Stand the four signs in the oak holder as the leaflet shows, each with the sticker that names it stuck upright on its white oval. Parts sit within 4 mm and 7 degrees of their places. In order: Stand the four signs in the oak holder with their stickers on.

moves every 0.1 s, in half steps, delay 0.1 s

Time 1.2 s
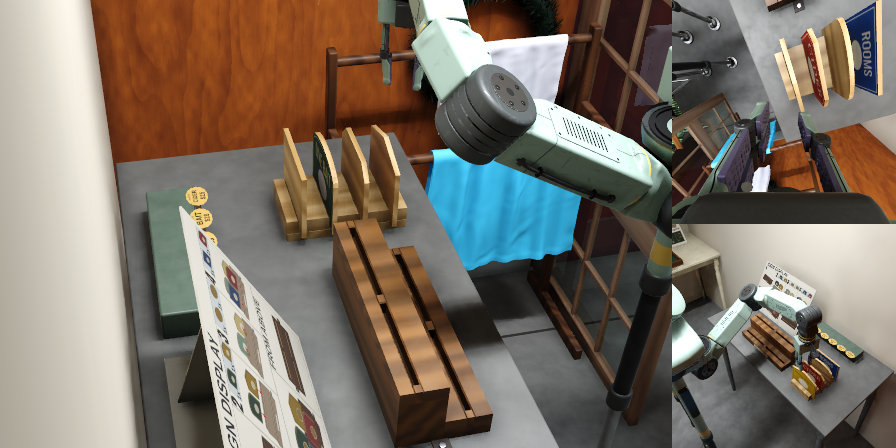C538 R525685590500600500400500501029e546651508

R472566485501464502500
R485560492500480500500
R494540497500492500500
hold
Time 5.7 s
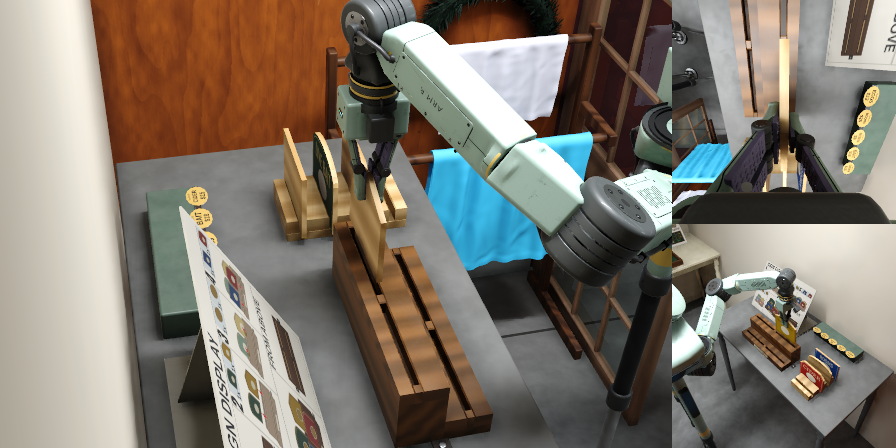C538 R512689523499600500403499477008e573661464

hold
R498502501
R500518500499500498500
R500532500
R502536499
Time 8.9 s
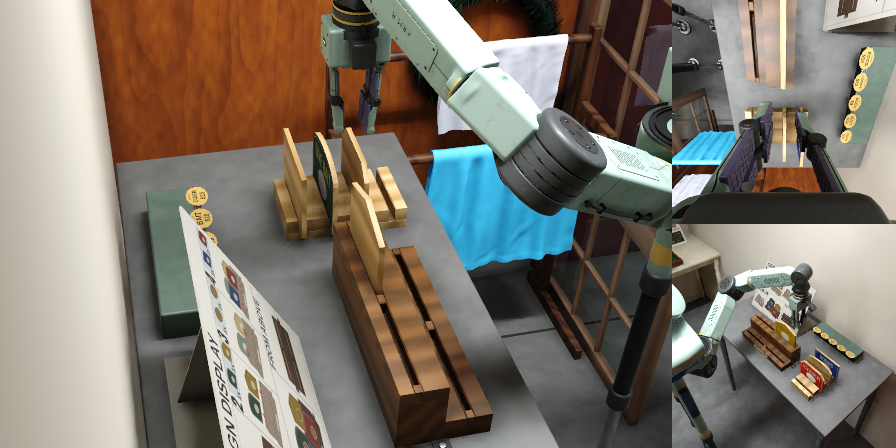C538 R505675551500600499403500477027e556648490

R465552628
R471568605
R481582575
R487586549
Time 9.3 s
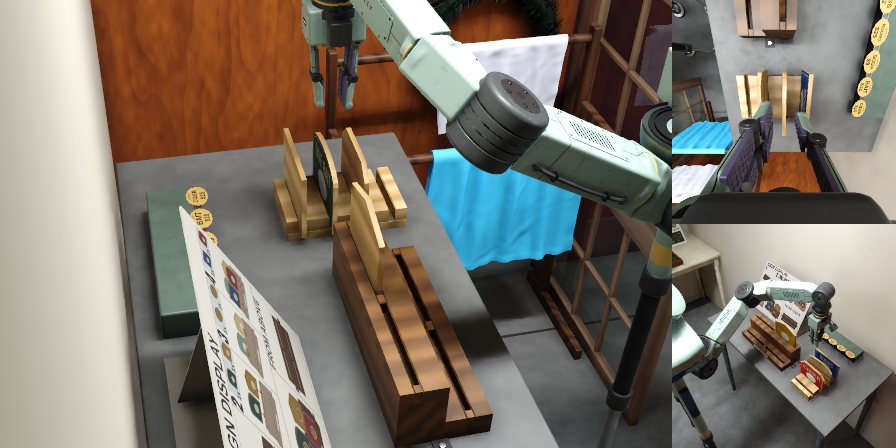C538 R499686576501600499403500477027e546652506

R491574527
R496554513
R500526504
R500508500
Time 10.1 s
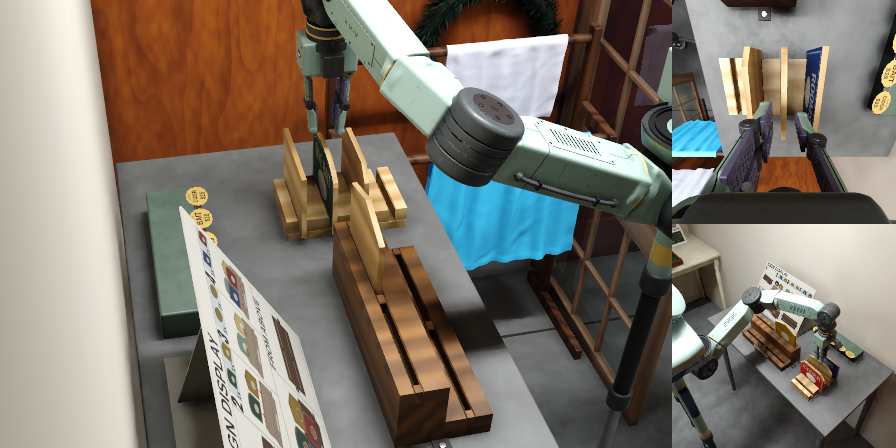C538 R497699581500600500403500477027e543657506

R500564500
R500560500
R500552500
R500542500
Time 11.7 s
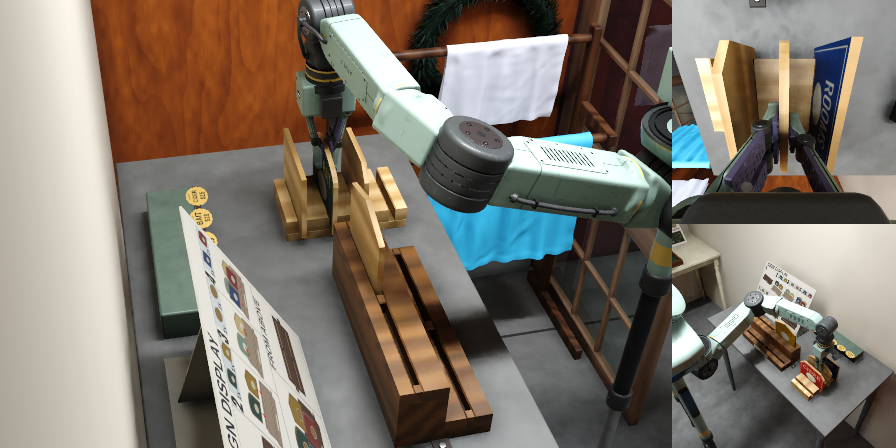C538 R497717581500600500403500477008e541665503

hold
R500468500
R502434499
R507400492
R513388482
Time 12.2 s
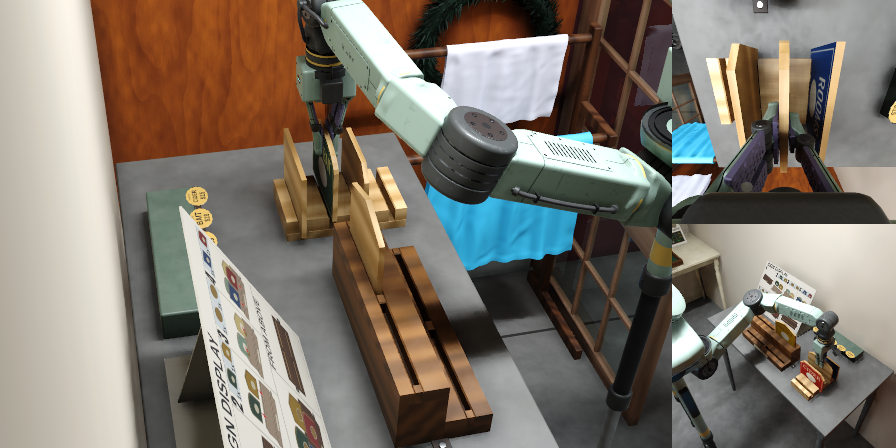C538 R498705581500600500403500477008e543660504

R519384472
R528390463500496500500
R543410448500484500500
R559434436499468498500
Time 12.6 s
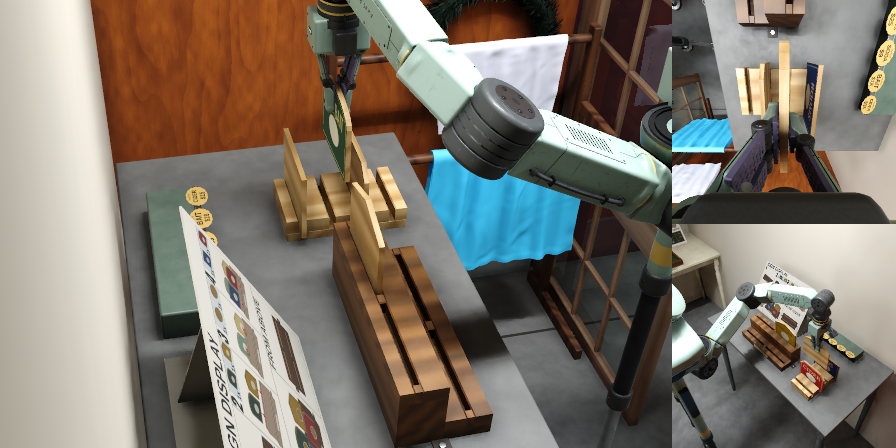C538 R504683573500600501404500473008e550650500

R575458423499442498500e551488424
R584476414499420498500e562494411
R581494413501410497500e564506410
R581502413500404496500e576500416
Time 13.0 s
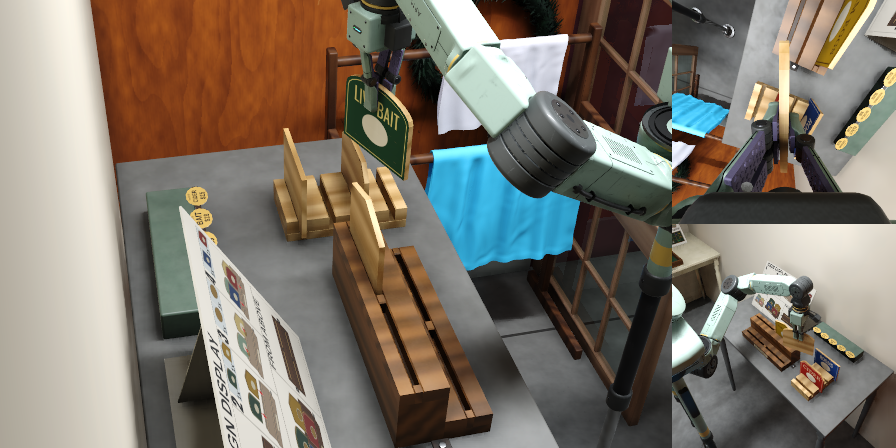C538 R520676556499600501430500429008e563647482

R572506413500404496500e591490423
R566506409498402496500e588502427
R556504403499402498500e589508433
R547504395499400498500e606500440
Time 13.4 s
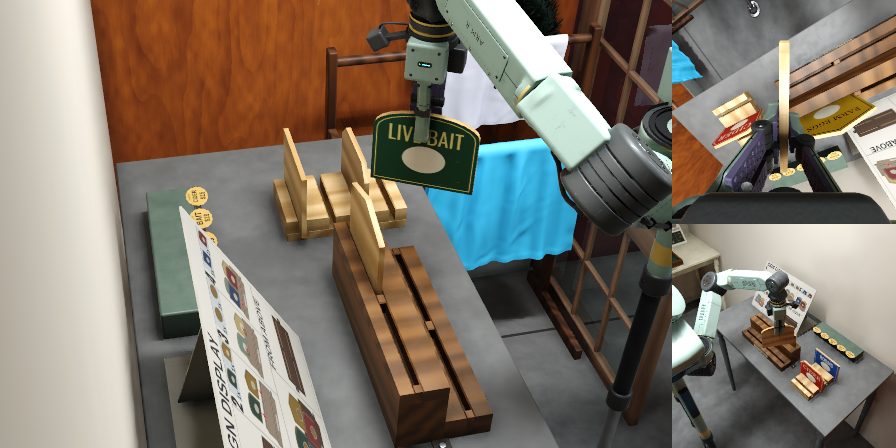C538 R533677540499600501483501402008e577647470

R538502390499400498500e617490452
R528500389499400498500
R515498386499402498500e593500472
R504496387499402498500e566518475
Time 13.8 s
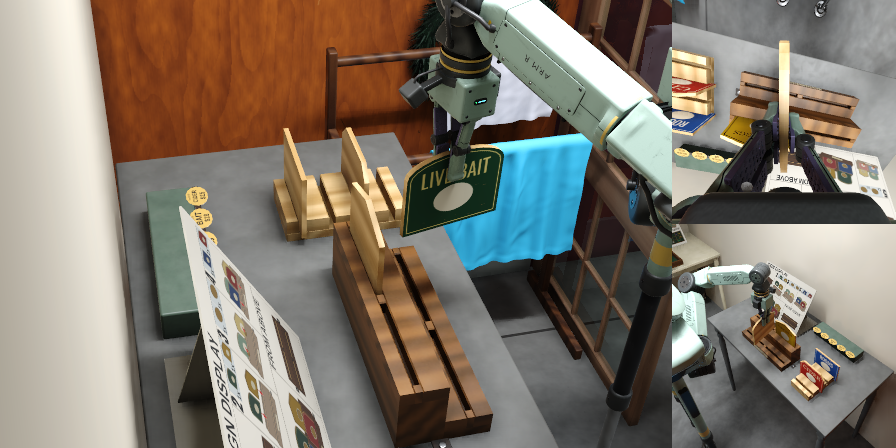C538 R540677514500600501559501419008e604647458

R496496385499402498500e545530474
R490500386499404498500e535526480
R481504390500408500500e526520484
R474512398498412501500e521508493
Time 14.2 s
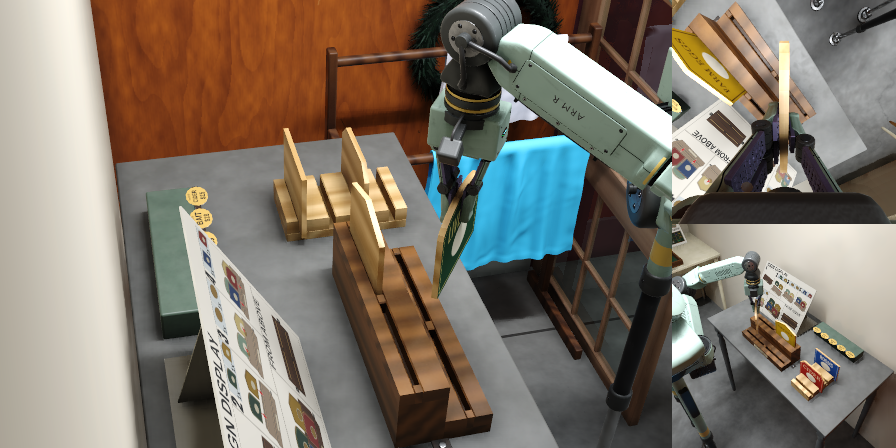C538 R538677491500600501597500476008e612652454

R466522421497432499500e507498501
R456532446497450499500e490498503
R443544473498464501500
R438552494498474501500
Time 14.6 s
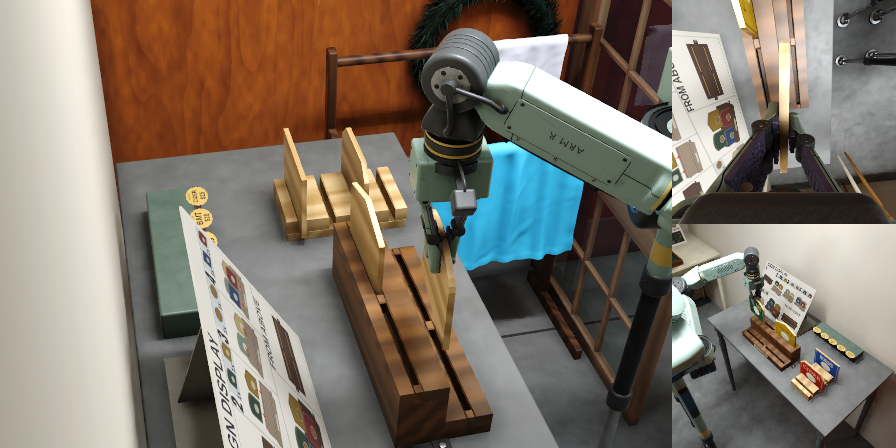C538 R531682479501600501599499513008e613652454

R451550501498484501500
R472540503
R488524502
R494510501501500502500
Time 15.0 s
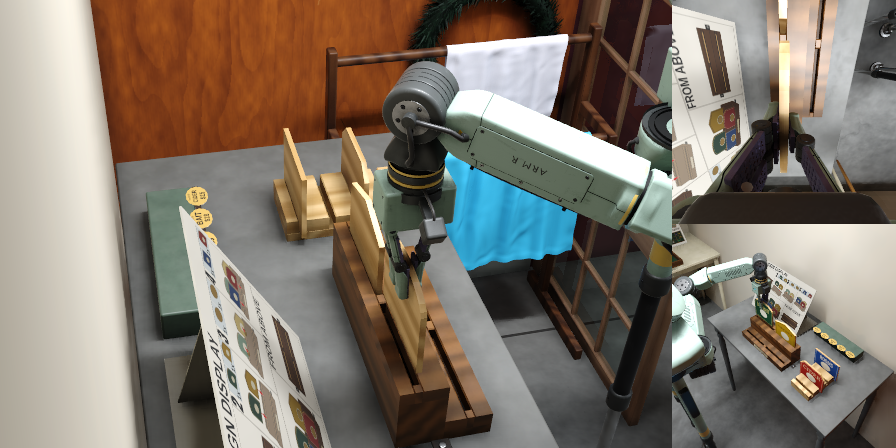C538 R523691479501600500597499523008e606654454

R498502501
hold
R500502500
R501514502
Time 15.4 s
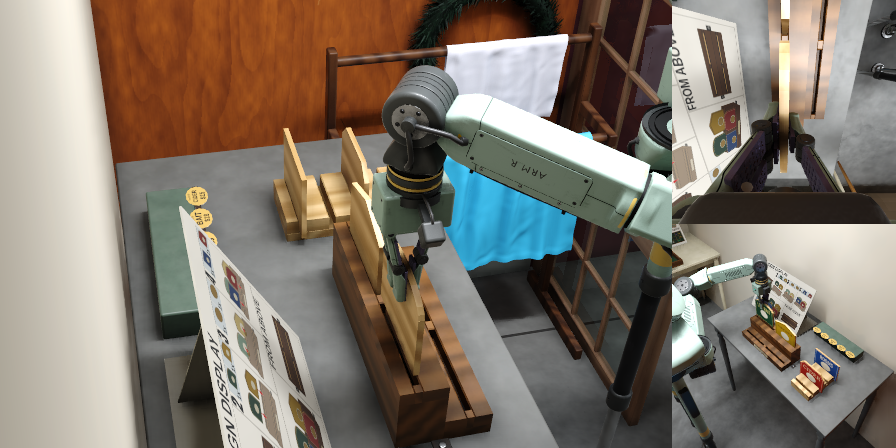C538 R523692479500600500597500523008e606654453

R502528504498498501500
R502532504
R501528502
R500526500
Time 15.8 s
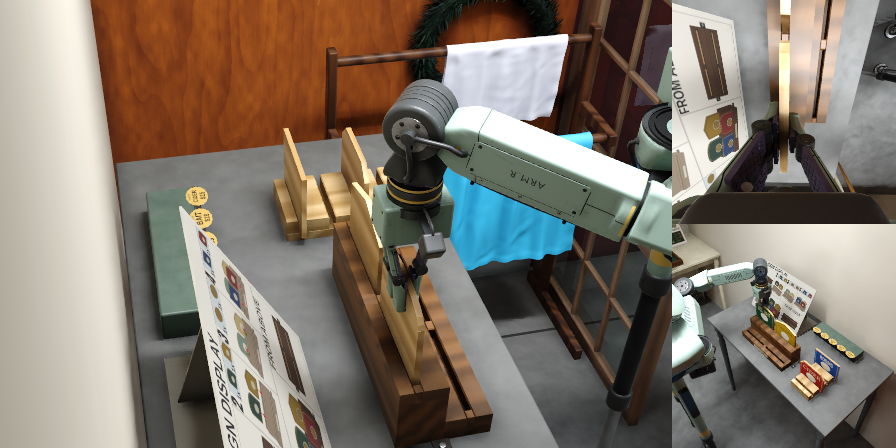C538 R523698479500600500597501524008e607656452

R500524500
R500514500
R500504500
hold
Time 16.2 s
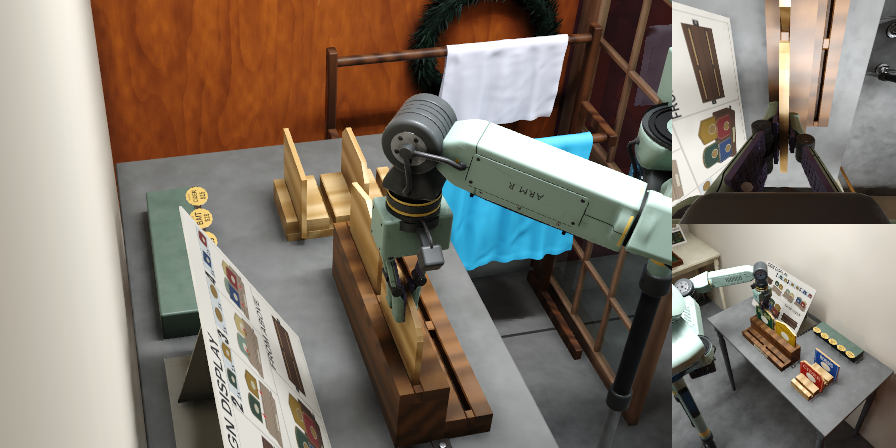C538 R523701479499600500597501524008e607657452

hold
R500500500
hold
hold
hold
R500500500500500500519
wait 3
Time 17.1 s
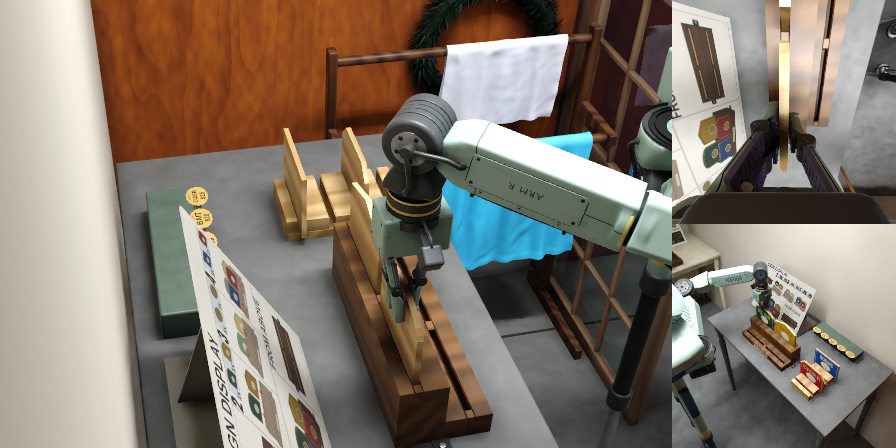C538 R523701479499600500597501524016e607657452

hold
hold
R500492500
R500472500
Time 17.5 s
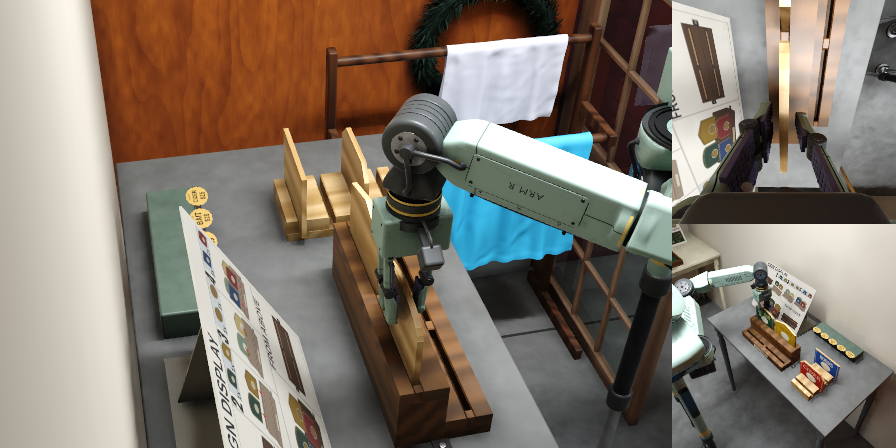C538 R523701479499600500597501524027e607657452

R500456500
R500454500
R500466500
R500482500
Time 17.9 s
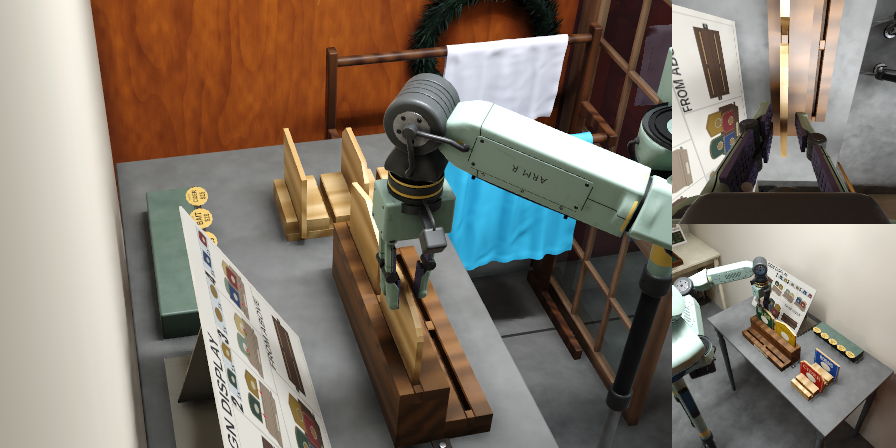C538 R523693479499600500597501524027e607654453

hold
R500500500
hold
R500498500
R500486500e497488499
R500470500e497472499
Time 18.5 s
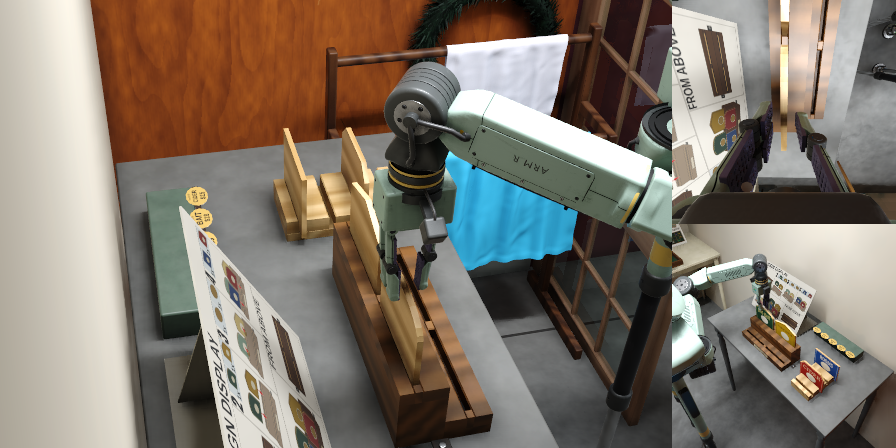C538 R523691479500600500597501524027e606652454

R500460500e497460499
R500464500e500462500
R500478500e500476500
hold
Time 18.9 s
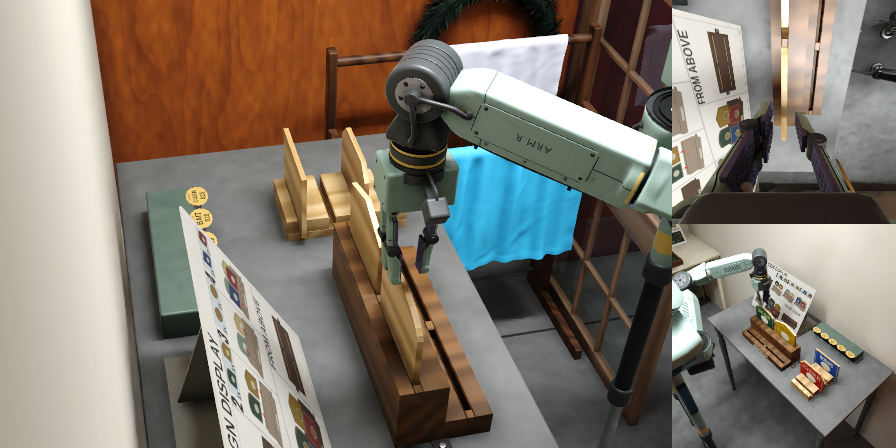C538 R523683479499600500597501524027e606645454

hold
hold
hold
R500500500
B499500499
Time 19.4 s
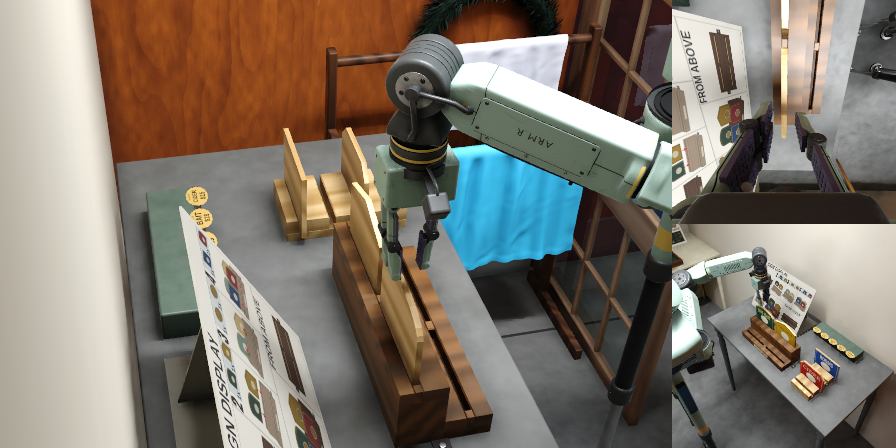C538 R523683479499600500597501524027e606645454

B499501498
B498501496
B496502494
B495502493
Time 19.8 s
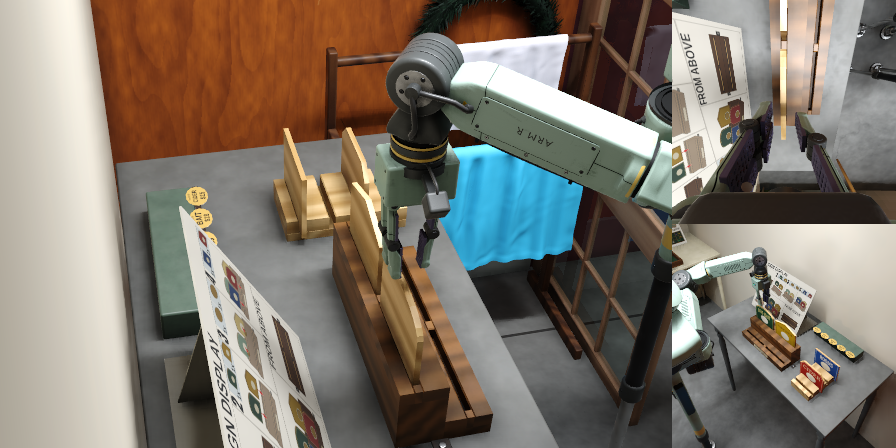C538 R523683481500600500597501523027e606645454

B494503491
B494503490
B493504489
B492504488
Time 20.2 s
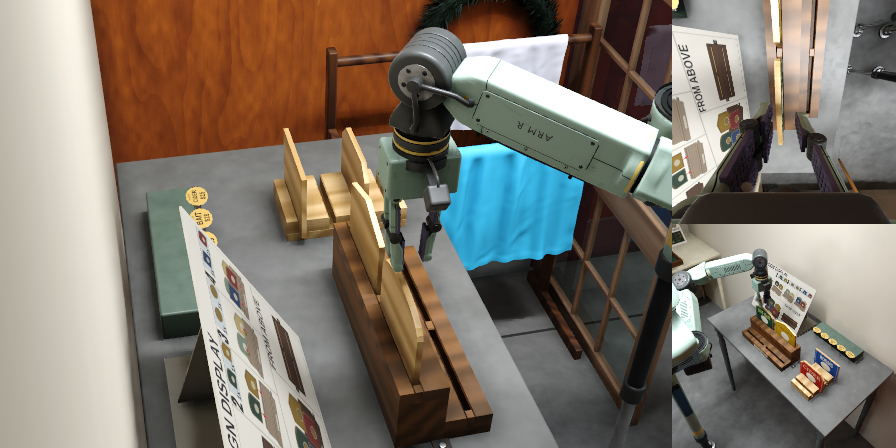C538 R524683484499600500598501520027e607645456

B491505486
B491505485
B491505485
B490505485
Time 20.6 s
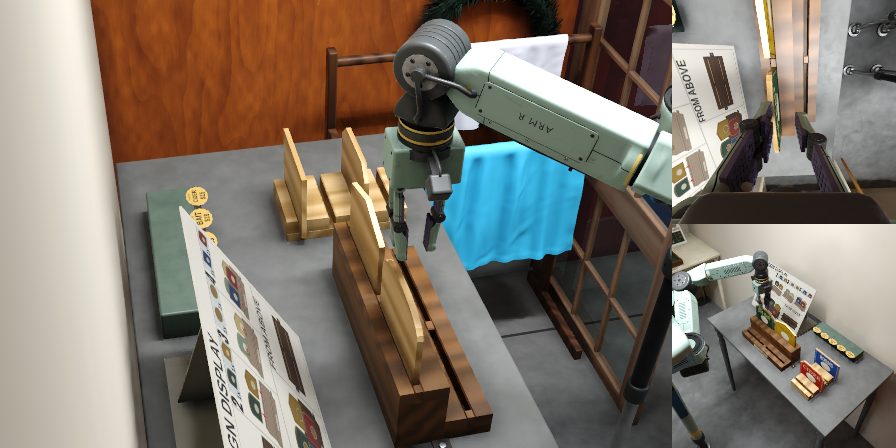C538 R526683490499600500599501516027e607645457

B490505485
B490505485
B491505485
B491505485
